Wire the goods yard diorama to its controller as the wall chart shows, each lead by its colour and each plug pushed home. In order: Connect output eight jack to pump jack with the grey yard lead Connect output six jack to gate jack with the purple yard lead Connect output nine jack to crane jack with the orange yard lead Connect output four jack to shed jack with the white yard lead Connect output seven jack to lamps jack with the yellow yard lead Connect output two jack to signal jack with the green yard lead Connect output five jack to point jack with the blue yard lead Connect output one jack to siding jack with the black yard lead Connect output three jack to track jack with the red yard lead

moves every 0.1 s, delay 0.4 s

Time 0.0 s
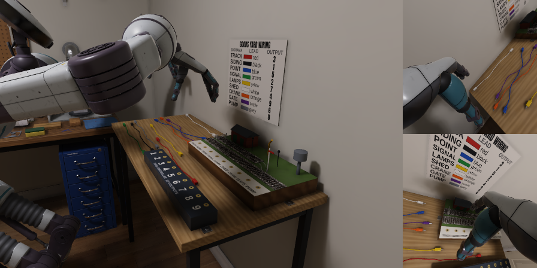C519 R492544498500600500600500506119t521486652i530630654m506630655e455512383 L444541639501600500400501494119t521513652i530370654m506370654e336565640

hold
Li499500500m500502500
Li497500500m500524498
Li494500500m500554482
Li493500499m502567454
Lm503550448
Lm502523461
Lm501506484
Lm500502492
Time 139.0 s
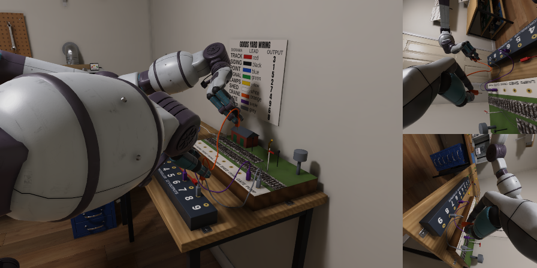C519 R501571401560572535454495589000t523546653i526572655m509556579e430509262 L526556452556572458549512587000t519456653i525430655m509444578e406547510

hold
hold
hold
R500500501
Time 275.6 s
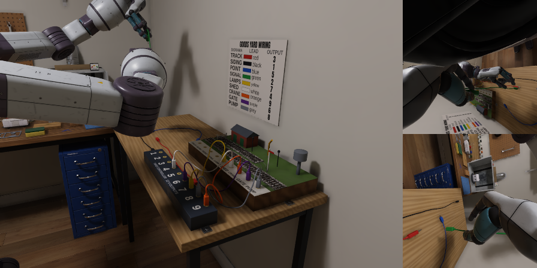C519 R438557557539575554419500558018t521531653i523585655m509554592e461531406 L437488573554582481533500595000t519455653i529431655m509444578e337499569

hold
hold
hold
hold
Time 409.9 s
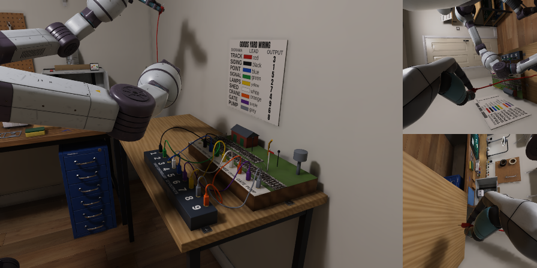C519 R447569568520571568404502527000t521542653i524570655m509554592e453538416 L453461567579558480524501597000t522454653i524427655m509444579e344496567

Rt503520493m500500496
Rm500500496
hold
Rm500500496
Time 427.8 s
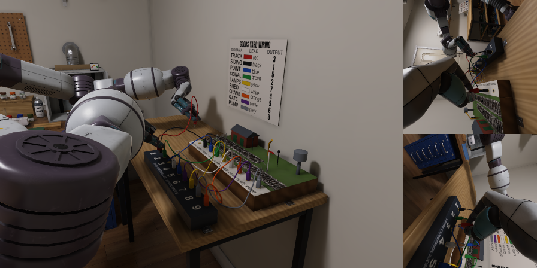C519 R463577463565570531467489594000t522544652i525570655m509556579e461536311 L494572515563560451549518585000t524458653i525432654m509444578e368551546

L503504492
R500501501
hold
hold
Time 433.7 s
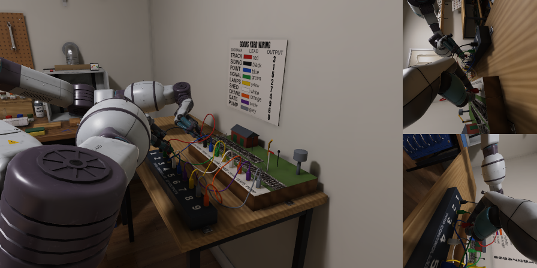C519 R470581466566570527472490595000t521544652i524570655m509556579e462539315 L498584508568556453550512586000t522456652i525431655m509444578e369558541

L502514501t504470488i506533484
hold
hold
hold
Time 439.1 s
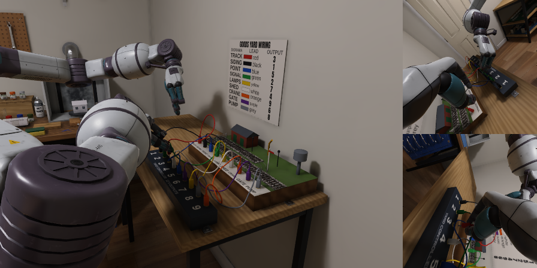C519 R471581467566570527472490596000t521544652i524570655m509556579e462539315 L477557502509599491472511595009t521463653i523421655m508445593e363530556

L510503470501495506500
L508503473500498502500
L505502484
L502500494
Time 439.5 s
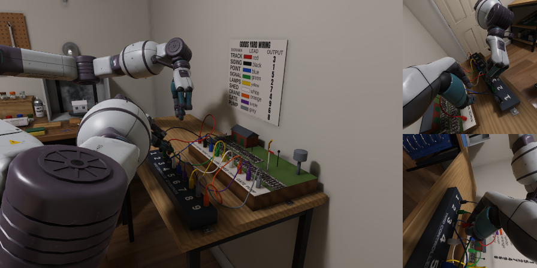C519 R471581467566570527472490596000t521544652i524570655m509556579e462539315 L481558489489599494458501591009t521463653i523421655m508445593e375526550

hold
L499500501
hold
hold
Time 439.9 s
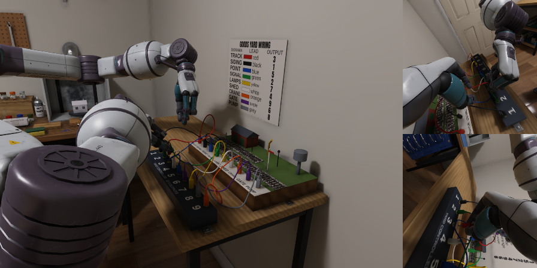C519 R471581466566570527472490595000t521544652i524570655m509556579e462539315 L484559482487599494456500590009t521463653i523421655m508445593e380526547

L502510497504503501500
L504521495507505502500
L504528494509506503500
L503529495509506502500e513499490
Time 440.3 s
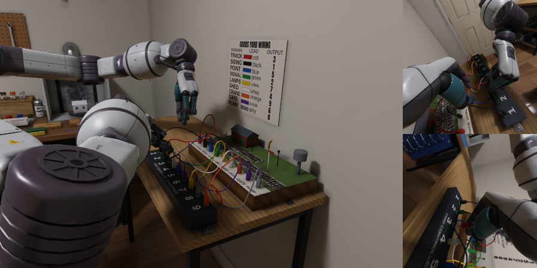C519 R471581467566570527472490595000t521544652i524570655m509556579e462539315 L483559482488599494456500590009t521463653i523421655m508445593e379527547

L500530498507504501500
L497529500
L495529502
L496527503
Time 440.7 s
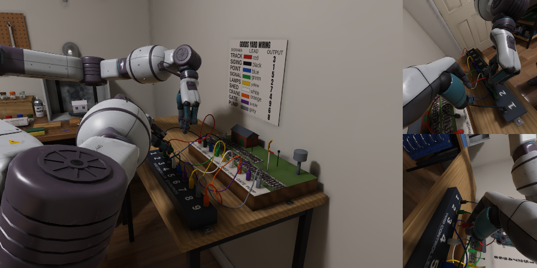C519 R471581466566570527472490596000t521544652i524570655m509556579e462539315 L485570480484599506464489592009t521463653i523421655m508445593e385527543

L497523502
L497518501
L497515501e497504501
L498511501
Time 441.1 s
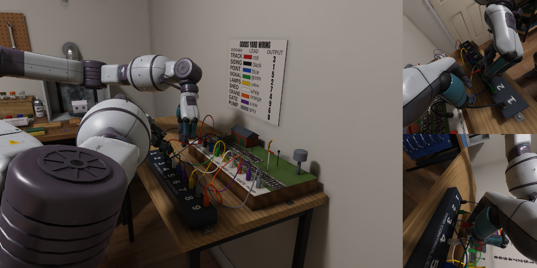C519 R470581467566570527472490595000t521544652i524570655m509556579e462539315 L483582481484598509465486592009t521463653i523421655m508445593e383532542

L499506501
hold
hold
hold
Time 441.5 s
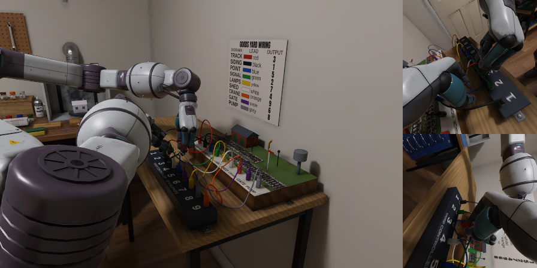C519 R471581467566570527472490595000t521544652i524570655m509556579e462538315 L482589482484598509465486592009t521463653i523421655m508445593e382535543

Lt500498500i500503500
Lt500496500i500504500
Li500505500
Lt500496500i500505500
Lt500497500i500505500
Lt500497500i501505500
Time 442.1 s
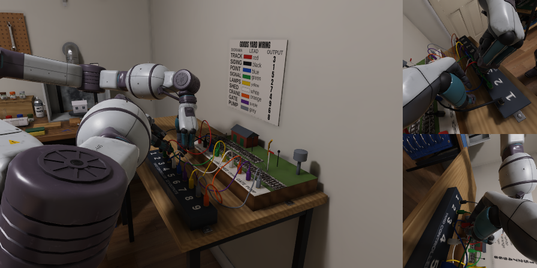C519 R471581467566570527472490595000t521544652i524570655m509556579e462539315 L482589482484598509465486592007t521462653i523423655m508445593e382535543

Lt500497500i501505500
Lt500497500i501505500
Lt500497500i500505500
Lt500497500i500505499
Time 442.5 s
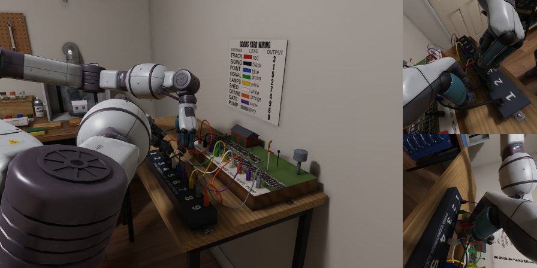C519 R471581467566570527472490595000t521544652i524570655m509556579e462539315 L482589482484598509465486592000t521457653i524429655m508445593e382535543

L501500500t500496500i501506499
L504500501t500495500
L506500501t500495500
L508499501t500498500i500502500
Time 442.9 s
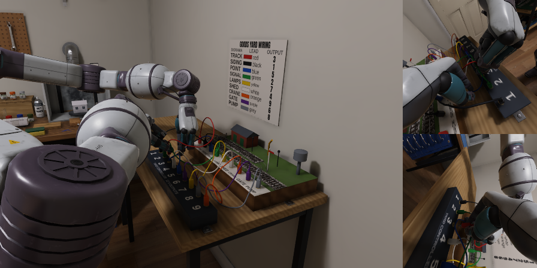C519 R471581467566570527472490595000t521544652i524570655m509556579e462539315 L482589482484598509465486592000t521455653i525434655m508445593e382535543

L510499502t500494498i501507498m500500499
L511499503t501490497i502513496m500501496
L510499503t501485495i503516494
L509499502i502515495m500500496
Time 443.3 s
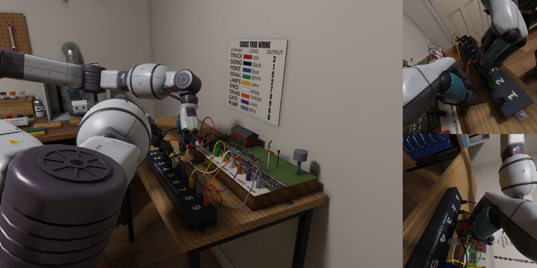C519 R471581467566570527472490595000t521544652i524570655m509556579e462539315 L484589482484598509465486592000t522453654i525433656m508445593e384535541

L508499501m500500496
L506499501m500500496
Lm500500496
Lm500500496
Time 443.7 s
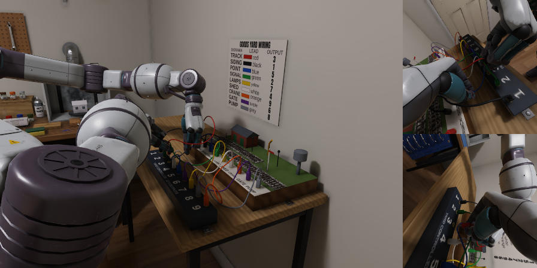C519 R471581467566570527472490596000t521544652i524570655m509556579e462539315 L489589483484598509465486592000t522453654i525434656m508446589e387535539

Lm500500496
Lm501500496
hold
Lm500499497
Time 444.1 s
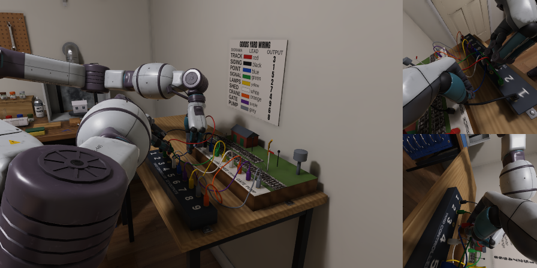C519 R471581467566570527472490595000t521544652i524570655m509556579e462539315 L490589484484598509465486592000t522453654i525435655m508446584e388534538

hold
Lm500499499
hold
R500503501501500501500
R501508502504500502500
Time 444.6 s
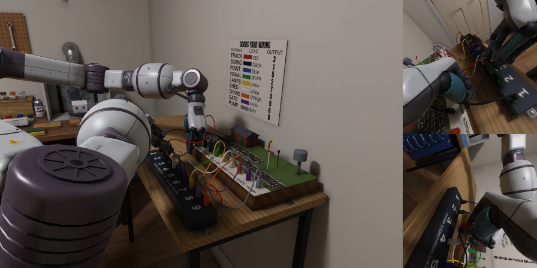C519 R471581467566570527472490595000t521544652i524570655m509556579e462539315 L490589484484598509465486592000t522453654i525435655m509445579e388534538

R501510501504500503500
R500508500
R500505500501500500500
R500505501
R500506500
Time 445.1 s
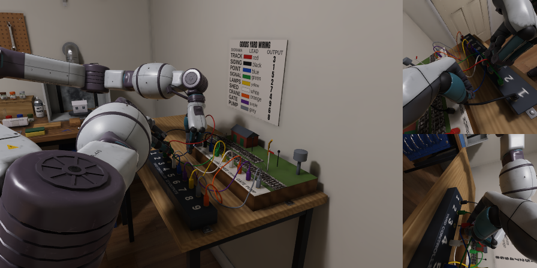C519 R471584467564571529473486595000t521544652i524570655m509556579e461541314 L490589484484598509465486592000t522453654i525435655m509445579e388534538

R501505500e500499500
R501504499
hold
R500503500
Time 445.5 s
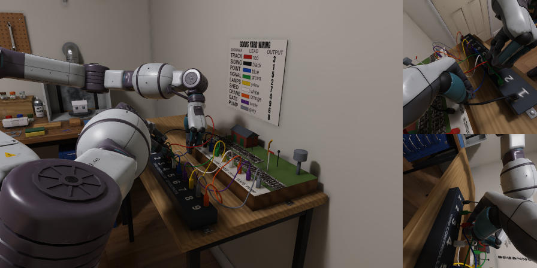C519 R471586467564570530473485595000t520544652i524570655m509556579e460543313 L490589484484598509465486592000t522453654i525435655m509445579e388534538

hold
hold
hold
R500502499501500500500t506528489i506470486
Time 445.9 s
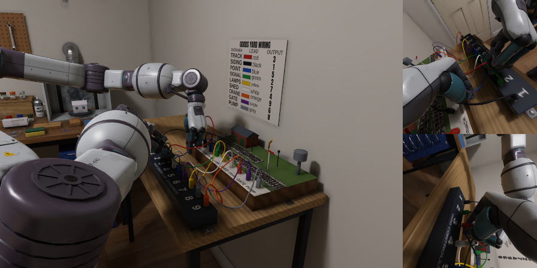C519 R471586467564570530472484595000t520544652i524570655m509556579e460542313 L490589484484598509465486592000t522453654i525435655m509445579e388534538

Rt506530488i506468485
Rt506531487
R501503500
hold
R501504499
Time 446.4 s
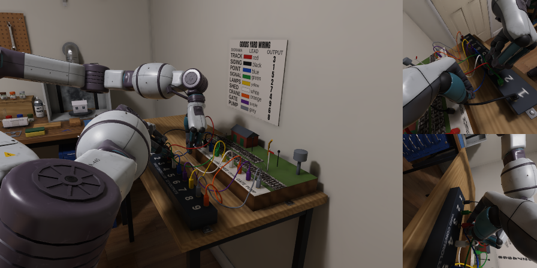C519 R471586467564570531472484595000t520544652i524570655m509556579e459543313 L490589484484598509465486592000t522453654i525435655m509445579e388534538

R501506499t506530488i506467484
R501507499
R501508499
R501510498500500500500
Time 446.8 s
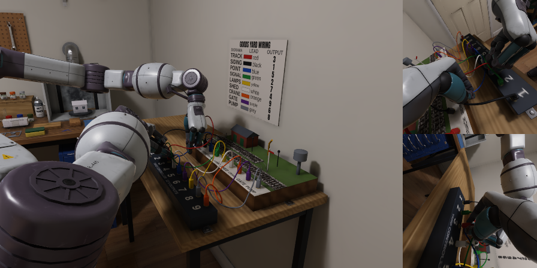C519 R471587467564570531472483595000t520545652i525570655m509556579e459543313 L490589484484598509465486592000t522453654i525435655m509445579e388534538

R502511498
R502512498t506531487
R502513498
R502511499
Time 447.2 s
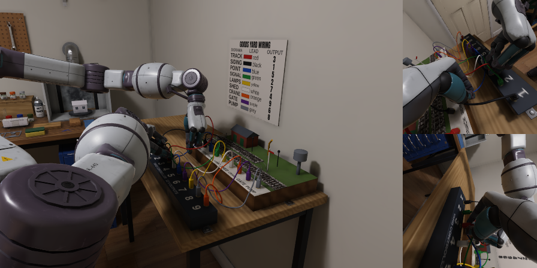C519 R471588467565570531472483595000t519545652i524570655m509556579e459544312 L490589484484598509465486592000t522453654i525435655m509445579e388534538

hold
hold
hold
R502505501
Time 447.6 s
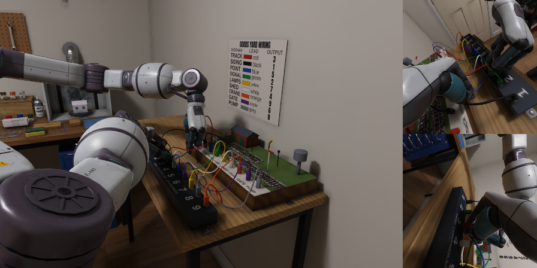C519 R470589467565569532472482594000t518546652i524570655m509556579e458546312 L490589484484598509465486592000t522453654i525435655m509445579e388534538

R501501502
R501499502
R501498501
R501498501
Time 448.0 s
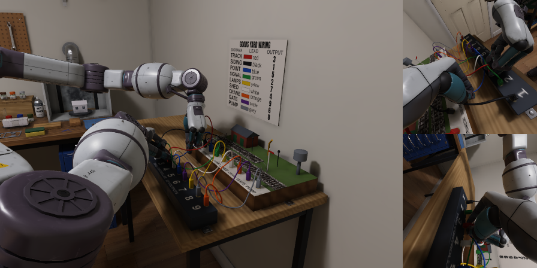C519 R470589467565569532472482594000t518546652i524570655m509556579e458546312 L490589483484598509465486592000t522453654i525435655m509445579e388534538

R501499501
R500502501
R500505501t506530488
R501506501t505521493i504477490m500500502
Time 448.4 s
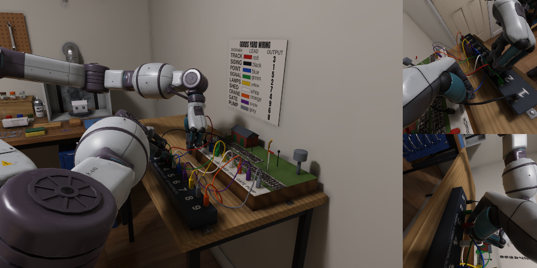C519 R470589467564570531472483595000t519545652i524570655m509556579e459545312 L490589484484598509465486592000t522453654i525435655m509445579e388534538

R501505501t504503499i501496497m500500505
Rt504491501i499510499m500497510
Rt504489501i499512500m500499511
Rt504488502i499512501
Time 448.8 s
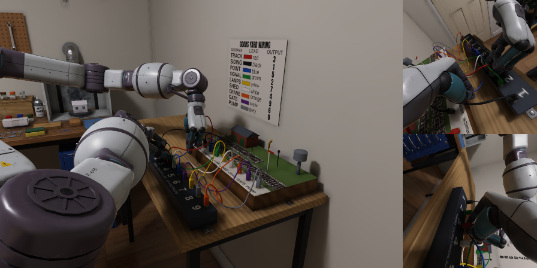C519 R470589467565569531472483595000t518546652i524570655m509556579e458546312 L490589483484598509465486592000t522453654i525435655m509445579e388534538

Rt501493501i499506501
Rm500501502
hold
Ri499502500
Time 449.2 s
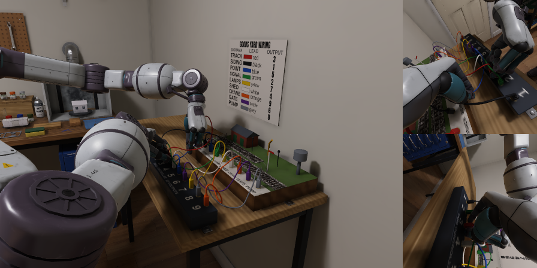C519 R471591467565570531472483595010t521537653i524580654m509554591e458546313 L490589484484598509465486592000t522453654i525435655m509445579e388534538

hold
Rt502499500
hold
R499500500i499502501
R492498497 L498501500
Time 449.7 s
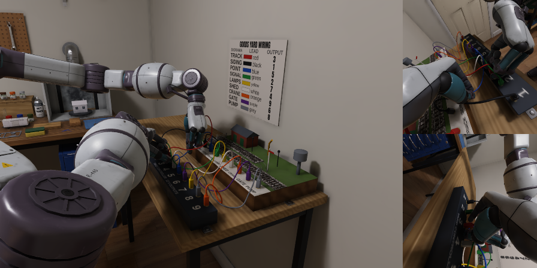C519 R471590467565570531472483595014t521534653i523581654m509555593e458546313 L490589484484598509465486592000t522453654i525435655m509445579e388534538

R483495493t502500501 L496501499
R475491489t501501500e497499492 L492501499
R471486486499500499500t499501500i500499499e498496492 L490500498
R469477487497499499500t499501500e503489496 L488501498t500491497i501508497m500500503
R469469490494497499500i500499500e509481503 L489501498t500502499i499495500m500502508
R475465493492496498500i500499500e513474510 L491502499t500509499i498486500m499501509
